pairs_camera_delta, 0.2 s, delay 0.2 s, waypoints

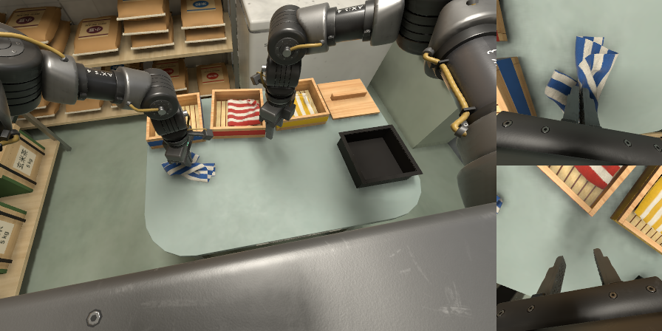R 79 -111 692, 1 49 87, 57 -72 40, 47. L -194 -12 738, 0 49 87, -13 86 -49, 3. Camera 681, 0 -49 -87

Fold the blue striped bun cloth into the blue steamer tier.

R: position x=+0 y=+0 z=+0 | L: position x=+3 y=-6 z=-8 rotation rx=+0.1 ry=-0.1 rz=-0.2 grip=-3
